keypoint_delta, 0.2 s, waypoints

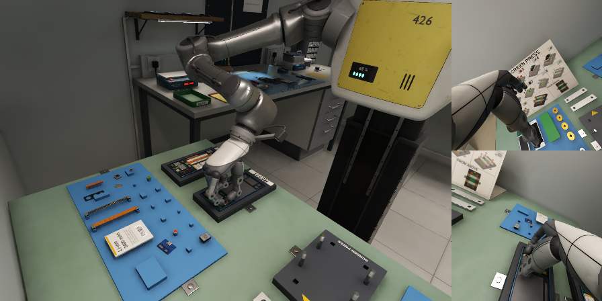R 30 402 457, 9 98 -17, -82 -3 -57, 1, tips 18 39 122, 19 64 124, 7 48 68, -12 46 60. L 254 118 105, 0 100 0, 76 0 66, 104, tips 9 10 133, 25 -112 135, 7 -113 135, -11 -113 131. Base. Camera 1229, 4 50 87, 100 -7 0

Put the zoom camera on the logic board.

R500500500506500505495500497t499494501i499502500m500500500r500500500 L500500500 B500500500
